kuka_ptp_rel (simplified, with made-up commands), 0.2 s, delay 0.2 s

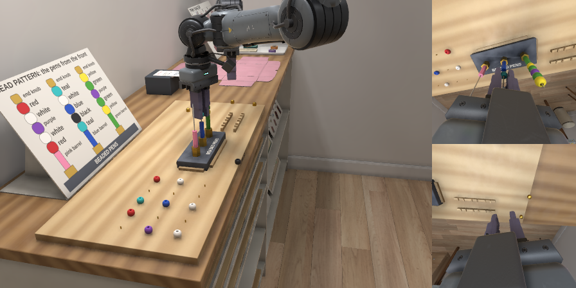R joints -2 48 -27 101 -70 -46 90, 300 -333 149, 0 0 -100, 22 -98 0, 26. L joints -1 -4 -47 83 41 -85 -22, 325 -14 135, 0 0 -100, -46 -89 0, 15. Torso joints 745. Base. Camera 65 935 502, 21 -88 -42, -98 -21 -4

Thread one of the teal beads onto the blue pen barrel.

L: PTP_REL {A1 -0.09, A2 -0.19, A3 0.08, A4 -0.32, A5 -0.11, A6 0.32, A7 0.05}
L: GRIP(10.9)
